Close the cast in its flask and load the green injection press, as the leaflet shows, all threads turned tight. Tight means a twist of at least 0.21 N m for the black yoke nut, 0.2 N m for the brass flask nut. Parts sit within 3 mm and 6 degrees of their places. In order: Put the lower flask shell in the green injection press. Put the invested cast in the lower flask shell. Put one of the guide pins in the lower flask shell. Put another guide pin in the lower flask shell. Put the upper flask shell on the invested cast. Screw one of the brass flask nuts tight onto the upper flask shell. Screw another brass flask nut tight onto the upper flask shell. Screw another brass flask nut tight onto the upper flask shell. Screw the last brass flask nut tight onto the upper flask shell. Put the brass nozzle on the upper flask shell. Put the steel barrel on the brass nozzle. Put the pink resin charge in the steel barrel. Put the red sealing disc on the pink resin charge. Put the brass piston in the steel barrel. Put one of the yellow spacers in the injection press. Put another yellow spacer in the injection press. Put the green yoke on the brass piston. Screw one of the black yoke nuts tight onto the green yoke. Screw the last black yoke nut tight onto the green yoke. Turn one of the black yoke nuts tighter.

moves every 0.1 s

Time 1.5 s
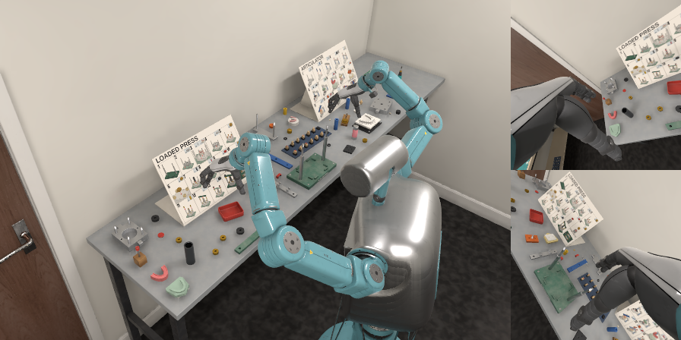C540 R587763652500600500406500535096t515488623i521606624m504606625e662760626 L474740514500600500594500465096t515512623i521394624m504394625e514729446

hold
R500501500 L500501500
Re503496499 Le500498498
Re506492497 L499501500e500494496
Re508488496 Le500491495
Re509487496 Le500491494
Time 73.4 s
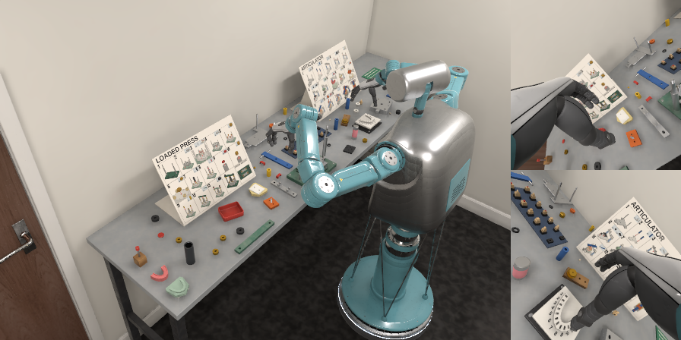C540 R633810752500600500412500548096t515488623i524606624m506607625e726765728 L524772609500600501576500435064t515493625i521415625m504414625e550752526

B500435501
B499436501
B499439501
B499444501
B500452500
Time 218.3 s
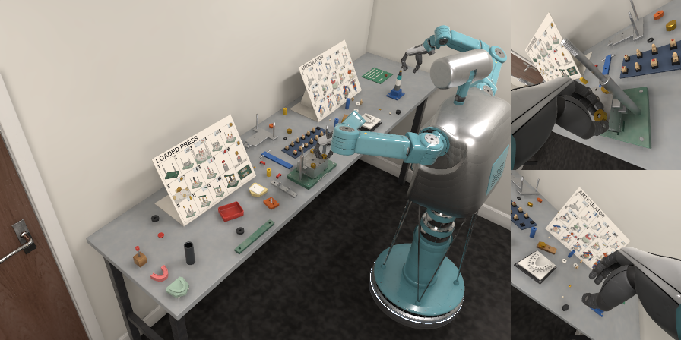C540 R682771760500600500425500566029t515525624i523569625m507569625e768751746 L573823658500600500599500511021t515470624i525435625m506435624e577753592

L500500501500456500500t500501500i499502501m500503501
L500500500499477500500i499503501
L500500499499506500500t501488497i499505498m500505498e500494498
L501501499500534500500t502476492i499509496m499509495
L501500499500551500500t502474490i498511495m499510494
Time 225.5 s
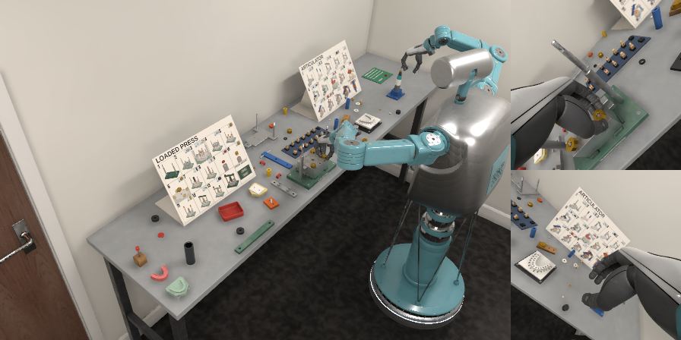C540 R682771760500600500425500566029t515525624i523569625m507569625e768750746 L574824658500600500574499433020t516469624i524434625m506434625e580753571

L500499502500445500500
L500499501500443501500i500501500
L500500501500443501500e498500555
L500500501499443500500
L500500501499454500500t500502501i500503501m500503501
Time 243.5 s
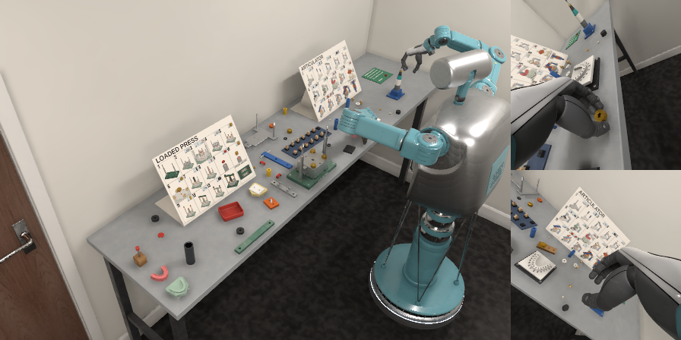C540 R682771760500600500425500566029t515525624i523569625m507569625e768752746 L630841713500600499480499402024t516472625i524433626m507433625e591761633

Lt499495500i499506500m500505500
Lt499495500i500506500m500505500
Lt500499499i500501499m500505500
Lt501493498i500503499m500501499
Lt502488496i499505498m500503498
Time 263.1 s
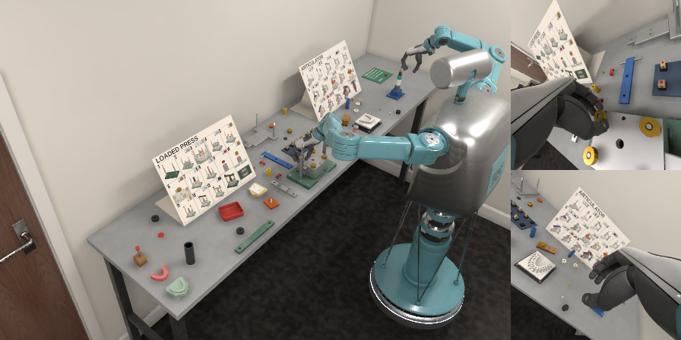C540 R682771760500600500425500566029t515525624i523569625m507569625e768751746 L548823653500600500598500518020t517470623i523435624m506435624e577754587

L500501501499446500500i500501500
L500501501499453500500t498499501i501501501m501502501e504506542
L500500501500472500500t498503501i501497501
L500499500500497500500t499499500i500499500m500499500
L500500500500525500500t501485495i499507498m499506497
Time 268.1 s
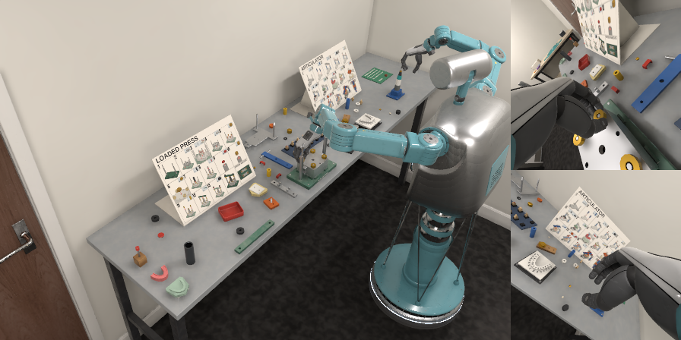C540 R682771760500600500425500566029t515525624i523569625m507569625e768751746 L548823654500600500579500561014t517466623i523438624m506437624e578757601

L500500499500552500500t502472488i498514496m500516494e497491456
L500500499500554500500t501474489i498512497m500514495
L500500499500555499500t500477491i498510497m500511496
L500501499500555499500t499481493i499507497m499509496e505501450
L500501499500555500500t498486495i499506498m500507497
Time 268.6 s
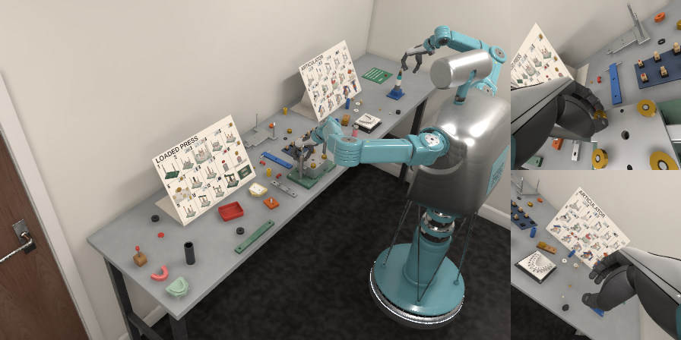C540 R682772760500600500425500566029t515525624i523569625m507569625e768751746 L548823653500600499595499469014t517466623i523438624m506437625e578755577

L500500499501553500500t498490497i500504499m500505498
L499500499501537500500t499496499i500502500m500502499
Lt501500500i499500500m500501500
L500501500500487500500t501501500i499499500m500499500e498498508
L500501501500463500500t500501500i500498500m500498500
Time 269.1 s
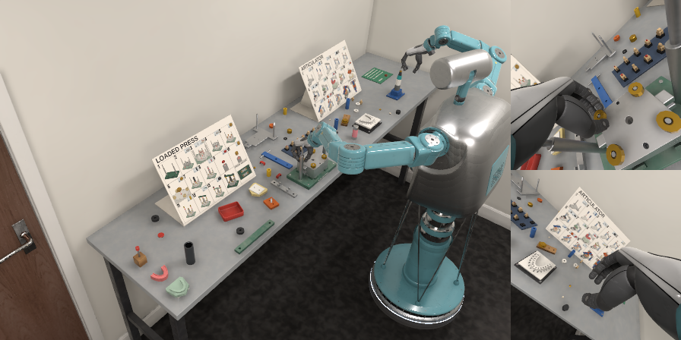C540 R682771760500600500425500566029t515525624i523569625m507569625e768751746 L548823653500600499583500445018t518469624i523436625m506435625e580756568

L500500501500450500500t500501500e493495534
L500499501500447500500
L500499501500446501500
L500501501500445500500t500500499e497502550
L499501502500445500500
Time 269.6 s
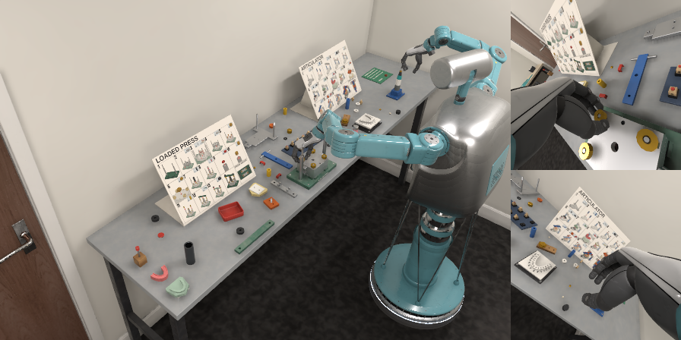C540 R682772760500600500425500566029t515525624i523569625m507569625e768751746 L548824653501600500593499537021t517470623i524435625m506434625e577755590

L499500501499447500500t498501501i500499501m501501501
L500499501499462500500t498500500i500500501m501501500
L501500500500483500500t500485496i499508498m500508497e503499514
L500500500500512500500t503470488i498517494m499515493
L500499500500537500500t503470487i498516494m499516493
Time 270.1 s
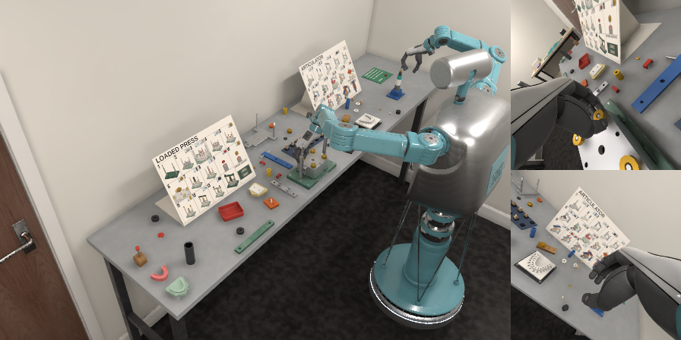C540 R682771760500600500425500566029t515525624i523569625m507569625e768751746 L548824654501600500578500562014t517466623i524438625m506437624e578756602

L500499499500551500500t502473489i498513495m499514494
L500499499501554500500t501476490i498511496m500513495e499493450
L500499499501555500500t501479492i498510497m500511496
L500499499500555500500t500482494i499508498m500509497
L500500499500555500500t499485495i499506498m500507497
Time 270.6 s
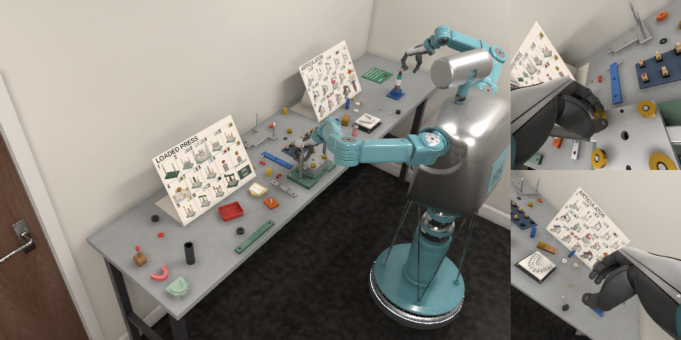C540 R682771760500600500425500566029t515525624i523569625m507569625e768751746 L548824653501600499595499470015t517467623i524438625m506437625e578755578

L500500499501553500500t499488497i499505499m500506498e508500462
L499499499501538500500t500495498i499502499m500503499
L499499499501518500500t501500500i499500500m500501500
L500500500500490500500t500501500i500499500m500499500
L500500501500465500500t500501500i500499500m500498500
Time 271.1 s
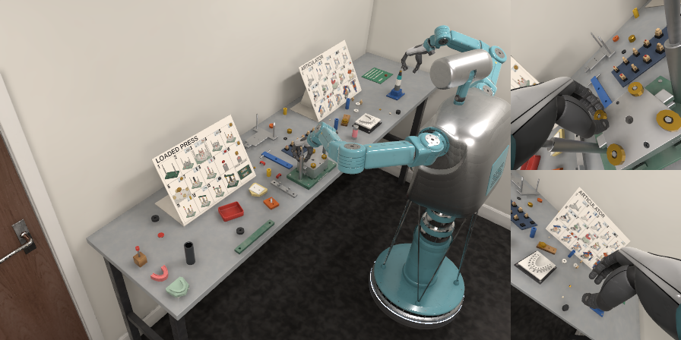C540 R682771760500600500425500566029t515525624i523569625m507569625e768751746 L548823653500600499582499443019t517469624i523436625m507435625e580755568

L500500501500451500500t500501500i500498500m500498500
L500500501500447501500m500499499e493496541
L500500501500446501500t500501499
L499499501500446501500m500500499
L499500501500445500500i500501499m500501500e500505550
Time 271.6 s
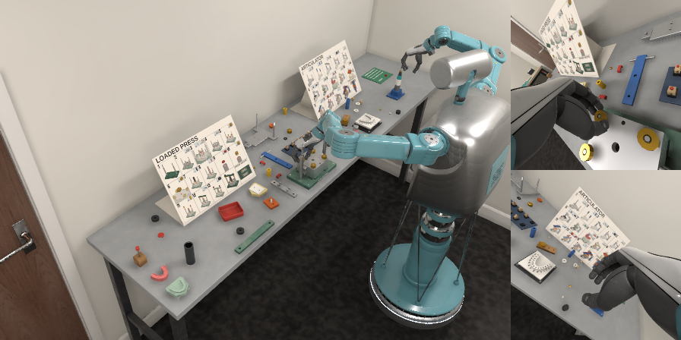C540 R682771760500600500425500566029t515525624i523569625m507569625e768751746 L548823653500600500594500535022t517470623i523434625m507434624e577755589

L500500501500446500500t498503501i501500500m500499501
L501500501499460500500t498504501i501503500m500503501
L501500501499480500500m500504500
L500500500500509500500t500496500i499501500m500502499e500495495
L500500500500535500500t501482496i498506498m499507497
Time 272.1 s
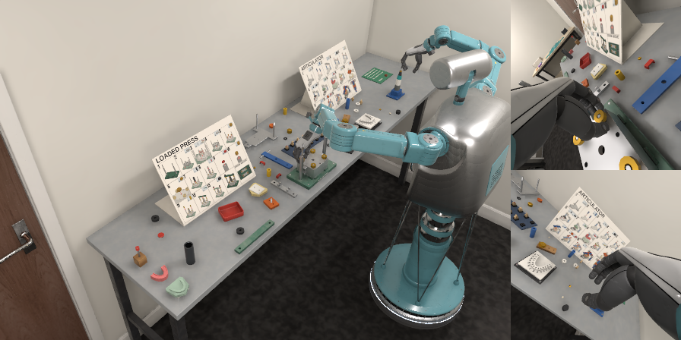C540 R682771760500600500425500566029t515525624i523569625m507569625e768751746 L548823654500600500577500563021t515471624i524436625m506436625e578757602

L500500499500550500500t503471490i498512496m499512495
L501501499500554500500t503472488i498514495m499513494
L500500499500555500500t501478492i498513496m500511496e501497451
L500500499500555499500t500480493i498511496m500510496
L500500499500554499500t499482494i499511497m501509497e507502455
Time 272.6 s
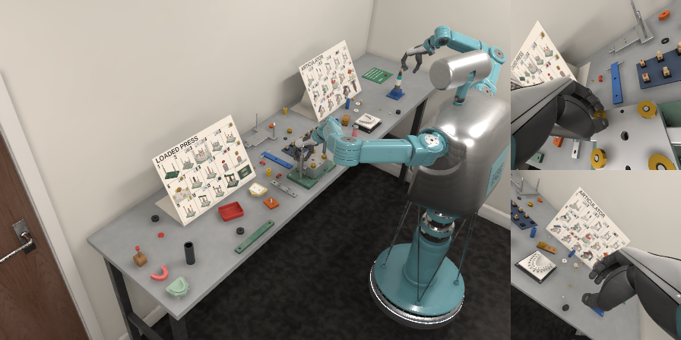C540 R682771760500600500425500566029t515525624i523569625m507569625e768752746 L548823653500600499596499472014t517467623i523438625m505438624e578755578

L500500499501553499500t499485494i499509497m500507497
L500500499501540500500t499493498i499504499m500503499
L499500500501520501500t501500500i499500500m499500500
L500500500500493500500t500501500i499499500m500499500e499496505
L500500501500467499500t500501500i500498500m500498500
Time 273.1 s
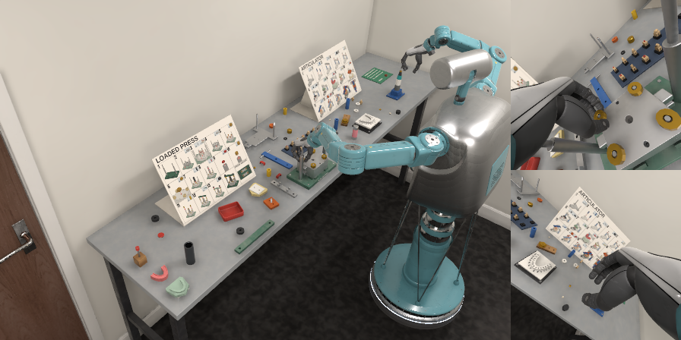C540 R682771760500600500425500566029t515525624i523569625m507569625e768751746 L548823653500600500581500442018t517469624i524436625m505436625e580755568

L500500501500452500500t500501500
L500501501500447501500
L500500501500445501500e494499548
L500500501500445500500i500501500
L499499501499445500500e500503551
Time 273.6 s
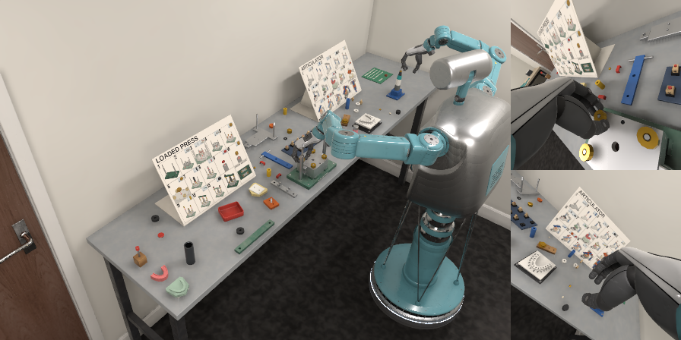C540 R682771760500600500425500566029t515525624i523569625m507569625e768751746 L548824653500600501594499533020t517470624i524435625m505435625e577755588

L499500501499446500500
L501500501499460500500
L501500500499481500500
hold
hold
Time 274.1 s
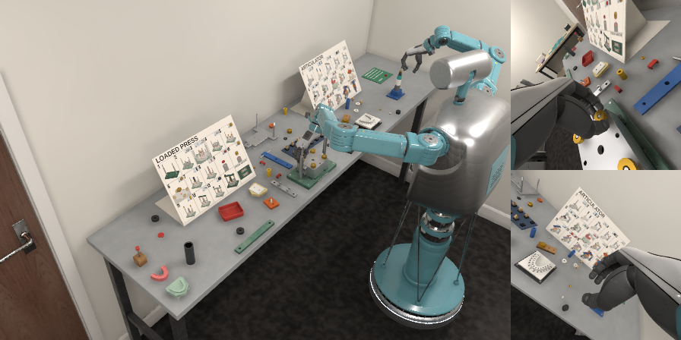C540 R682771760500600500425500566029t515525624i523569625m507569625e768751746 L548823653500600500569500572020t518470624i524436625m505435625e578758603

hold
L500500501500498500500t498499501i500499500m501502501e501497502
L500500501501500500500t498497500i500502500m501501500
L500500500501519500500t499489497i499506498m501504498
L500501500500540500500
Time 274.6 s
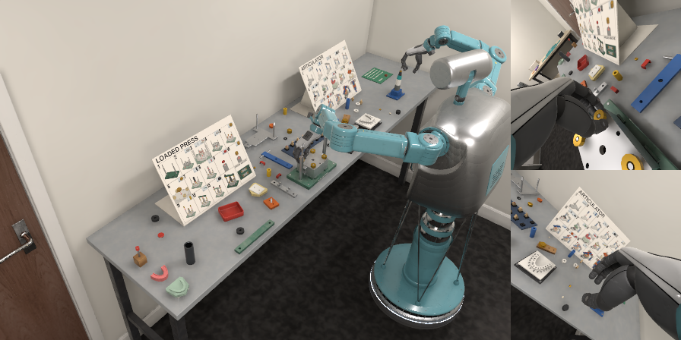C540 R682772760500600500425500566029t515525624i523569625m507569625e768751746 L548824654500600500581500559016t516467624i524437625m506436625e578757600

L500500499500551500500i499505499m500505498e497493457
L501500499500554500500t500490496
L500500499500554500500t501487496i499506499m500506498e503496450
L500500499500554500500t501486496i499507498m500507498
L500500499500554500500t501485495m500507497
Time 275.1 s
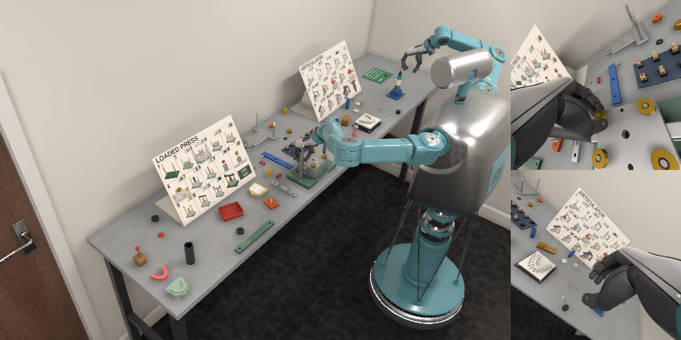C540 R682771760500600500425500566029t515525624i523569625m507569625e768750746 L548824653500600499594500467015t516467623i524437625m506437625e578755577

L500500500500551500500t500488496i499506498m500505498
L499500500501534500500t500496499i500502499m500502499
L500500500501513500500t500501500i500499500m500499500
L500500501500484499500t500501500i500498500m500498500e497497510
L500500501500461499500t500502500m500498500
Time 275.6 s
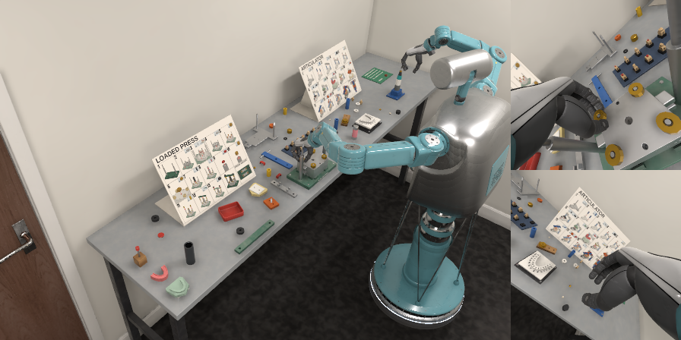C540 R682772760500600500425500566029t515525624i523569625m507569625e768751746 L548824653501600500584499446019t516469624i524435625m506435625e580756568

L500500502500449500500
L500499501500446501500e493497546
L500500501499446501500m500501500
L499500501499445500500i500499500m500501500e498501551
L500500501500445500500
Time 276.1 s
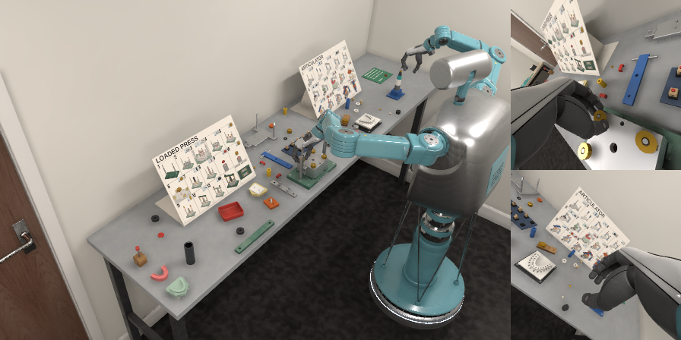C540 R682772760500600500425500566029t515525624i523569625m507569625e768751746 L548824654501600501592499539021t516470624i524435625m506435625e577755590

L500500500500448500500t499502501i500501501m501501501e504505545
L501500500499464500500t499498500i500501500m501500500
Lt500484496i499508498m500507498
L500501500499514500500t502473489i498513495m499513494
L500500500500539500500
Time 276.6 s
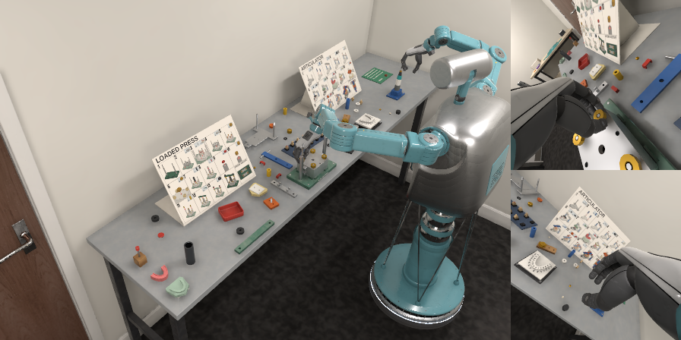C540 R682772760500600500425500566029t515525624i523569625m507569625e768751746 L548824654501600500579500561014t516466623i524437624m506436625e578757601

L500500499500551500500t502479492i498511497m500512495
L500500499500554500500t502480493i498510497m500511496e499494451
L500500499500555500500t501481493
L500500499501555500500t501483494i499508498m500509497
L500500499501554500500t500485495i499506498m500507497e507502456
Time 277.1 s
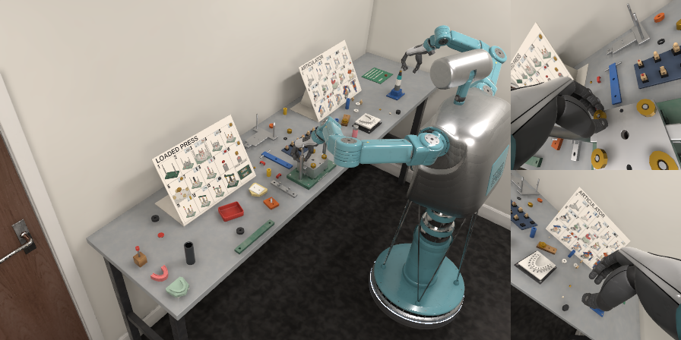C540 R682771760500600500425500566029t515525624i523569625m507569625e768751746 L548824653500600500595500468015t516467623i524438625m506436625e578755577

L500500499500552500500t500489497i499505499m500506498
L499500500500536500500t500496499i499502499m500502499
Lt500501500i500500499m499500500
L500500500500487500500i500499500m500499500
L500500501500464500500t500501500i500498500m500498500e495496521
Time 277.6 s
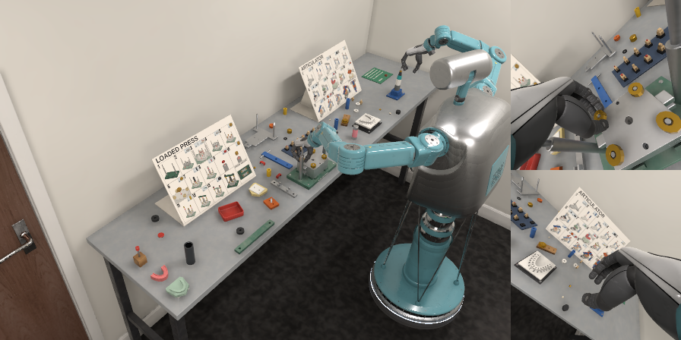C540 R682771760500600500425500566029t515525624i523569625m507569625e768751746 L548824653500600500583499445019t516469624i524436625m506435625e580756568

L500500501500450500500
L500500501500446500500m500499500
L500500501500446500500t500500499m500501500e495498549
L500500501500446501500
L500500501499445501500t500502500m500501500
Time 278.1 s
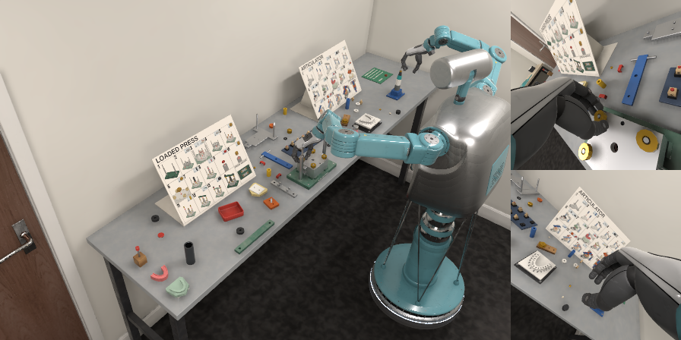C540 R682771760500600500425500566029t515525624i523569625m507569625e768751746 L548824653500600501593500537020t516470623i523435625m506435625e577755589

L500500501499447500500t499502501i500499501
L500500501499462500500t499500500i500499500e504505533
L500500500500483500500t501483495i499507498m500508497
L500500500500512500500t503469488i498515495m500515494
L500500499500537500500t504468486i498516495m499517493
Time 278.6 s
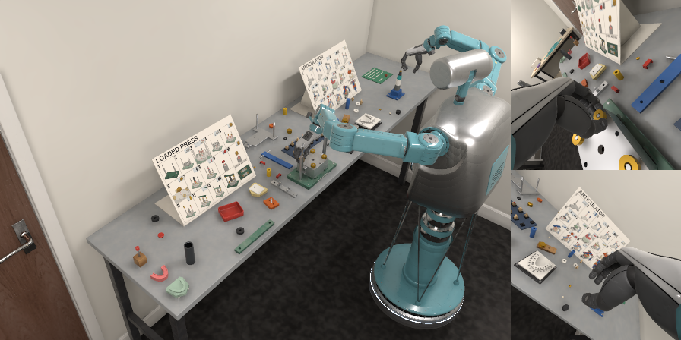C540 R682771760500600500425500566029t515525624i523569625m507569625e768751746 L548824654500600500578500562014t516466623i523437624m506436624e578757601

L500499499500550500500t502474489i499513496m499515494e497491457
L500499499500554500500t501480492i499509497m500512495
L500500499500555500500i499509497m500511496
L500500499500555500500t500481493m500510496e504501452
L500500499500555500500t499484494i499507498m500509496
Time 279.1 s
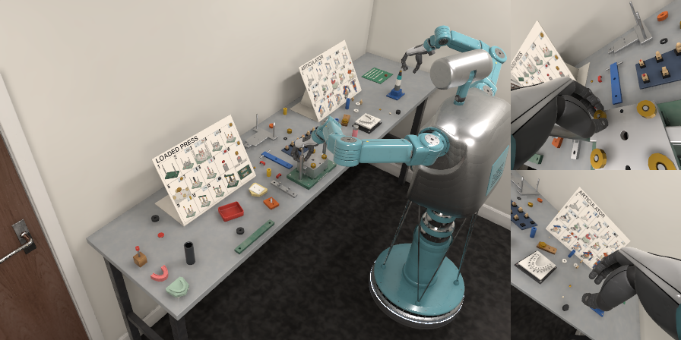C540 R682772760500600500425500566029t515525624i523569625m507569625e768751746 L548824653500600499596500471014t517466623i524438624m506437625e578755578

L500500499500553500500t499487496i499505499m500507498
L499499499501538500500t500495498i500502499m500503499e506501477
L499499500501518500500t501500500i500500499m499500500
L500500501500490500500t500501500i500499500m500499500
L500500501500465500500t499501500i500499500m500498500
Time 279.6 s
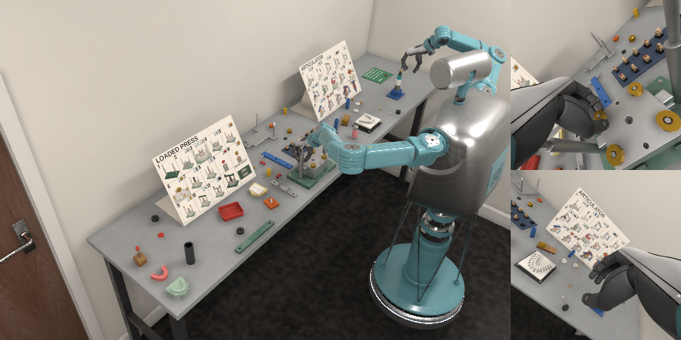C540 R682771760500600500425500566029t515525624i523569625m507569625e768751746 L548824653500600499582499443018t517469624i524436624m505435625e580756568

L500500501500451500500i500498500e493496533
L500500501500447500500i500499500
L500500501500445500500
L500500501500445501500e497502550
L499500501499445501500i500501500
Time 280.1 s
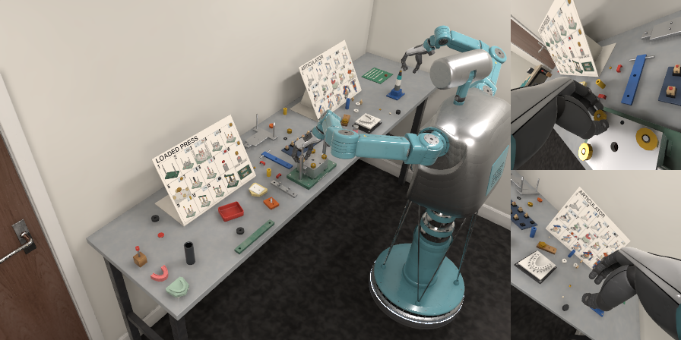C540 R682772760500600500425500566029t515525624i523569625m507569625e768751746 L548824653500600501594500535020t517469623i524435624m505434625e577755589

L500500501499446500500t499502501i500498501m501501500e504504548
L501500500499460500500t498503501i500502501m501503500
L501500500500480500500
L500501499500509500500t500491498i499503499m500504498
L500500500500535500500t502479493i499508497m499509496
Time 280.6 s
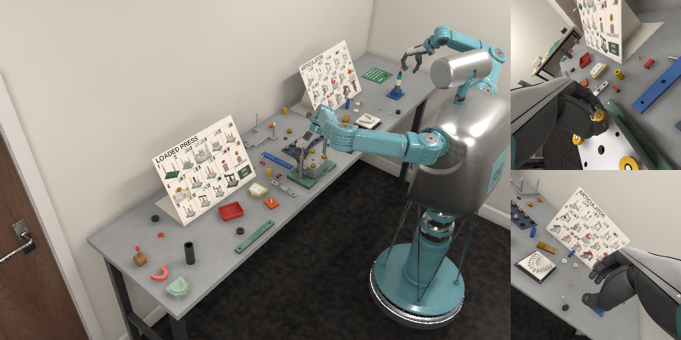C540 R682772760500600500425500566029t515525624i523569625m507569625e768751746 L548824654500600500577500564018t515469624i523436625m506437625e578757601

L500499500500550500500t503474490i498511496m499512495e496493459
L500499499500554500500t502479492i499510497m500510496
L500499500500554500500t500480493i498511496e502495450
L500499500501554500500t498482494i498510497
L500499500501555500500t497484494i499509497m500507497
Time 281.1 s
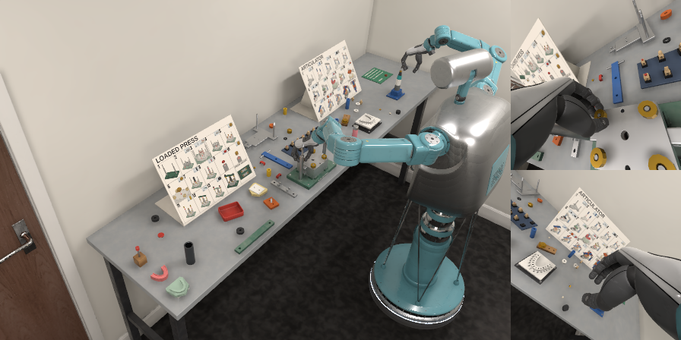C540 R682771760500600500425500566029t515525624i523569625m507569625e768750746 L548824653500600500596500473014t519466623i523436625m506439624e578755578

L500499501500554500500t497486495i499508498m500506498
L500499502501540500500t498494498i499504499m500502499
L501498502501521500500t498500500i499501500m501498500e503497489
L502499503500494500500t497501500i500500499m501497501
L501500502499468500500t497502500i500499500m500498500
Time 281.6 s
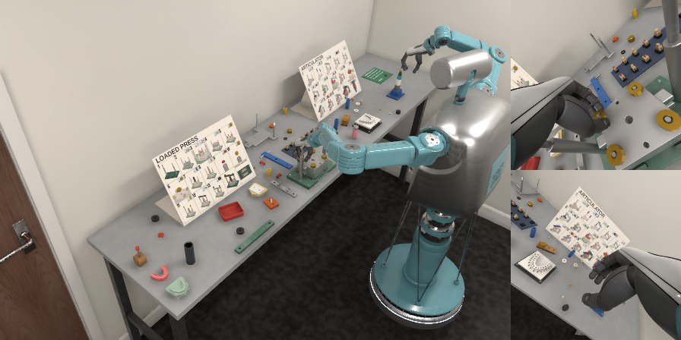C540 R682771760500600500425500566029t515525624i523569625m507569625e768751746 L548824653500600499581500442017t519469624i523436625m506437625e580755568

L500500501500452500500i500498500
L500500501501446500500i500499500e493496541
L500501501500445500500i500501500
L500500501499445500500
L500501500499444500500e500504551
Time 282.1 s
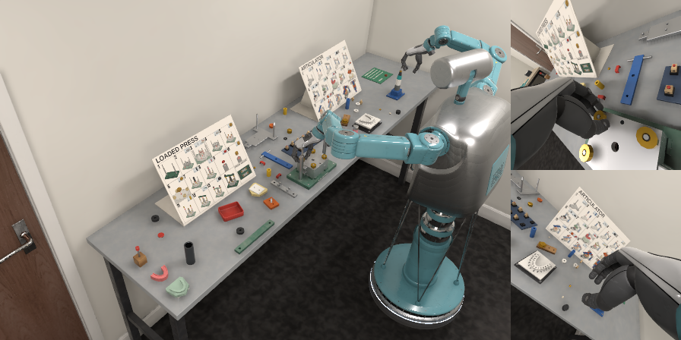C540 R682772760500600500425500566029t515525624i523569625m507569625e768751746 L548823654501600501595499532019t519469624i523435625m505435624e577755588

L500500500499445501500m501501499
L501500500499459501500
L501500500499480500500
hold
L501500500500499500500
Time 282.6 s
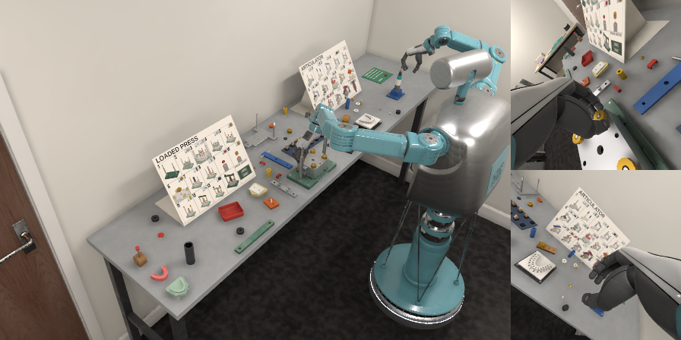C540 R682771760500600500425500566029t515525624i523569625m507569625e768751746 L548824653500600500569500572019t519470624i523435625m506435624e578758603

hold
Lm499502500
Lt496500501i500499500m500498501
L500500500500502500500t496498501
L500500500499505500500t497497501
L500500500499511500500t499495500i500499500
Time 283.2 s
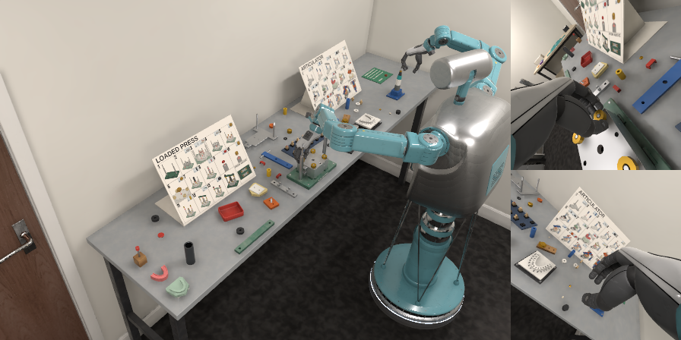C540 R682771760500600500425500566029t515525624i523569625m507569625e768751746 L548824654500600500571500570020t515469625i523434625m506433625e578757602

L500500500500515500500t501492497i500503499m500503499
L500500499501517500500t502478491i499511497m500511496e498495486
L500500499500517500500t504468484i498517494m500516493
L500500499500517500500i498515495m500516493
L500500499500518500500t502467483i497516494m499517493
